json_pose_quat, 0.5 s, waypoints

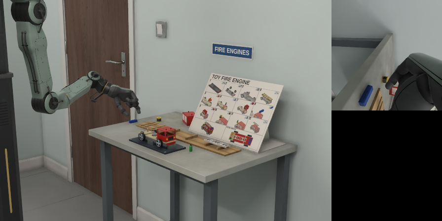R 582 -30 53, 2 -77 -64, 100 0 2, 34, tips 19 19 149, 20 92 150, 8 52 90, -13 48 80. Base. Camera -821 -1955 648, 63 74 -24, 76 -65 0
{"arm": {"position": [0.582, -0.030, 0.053], "rotation": [0.307, 0.642, 0.638, -0.293], "gripper": 0.034, "thumb": [0.019, 0.019, 0.149], "index": [0.020, 0.092, 0.150], "middle": [0.008, 0.052, 0.090], "ring": [-0.013, 0.048, 0.080]}, "base": [0.000, 0.000, 0.000]}

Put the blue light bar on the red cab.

{"arm": {"position": [0.582, -0.029, 0.017], "rotation": [0.305, 0.642, 0.640, -0.293], "index": [0.019, 0.092, 0.150], "middle": [0.007, 0.052, 0.089], "ring": [-0.013, 0.049, 0.080]}}
